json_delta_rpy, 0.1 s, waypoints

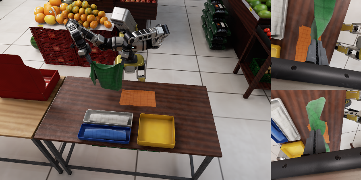R 371 -289 352, 3 25 -97, -99 13 0, 2. L 402 -56 351, -3 -26 -96, -99 13 -1, 2. Base. Camera 1448 -10 1159, -69 3 -72, 4 100 0

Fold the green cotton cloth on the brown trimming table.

{"right": {"position": {"x": -0.3, "y": -7.2, "z": 0.2}, "grip": 0.03}, "left": {"position": {"x": 5.9, "y": 31.9, "z": 0.0}, "grip": 0.01}}
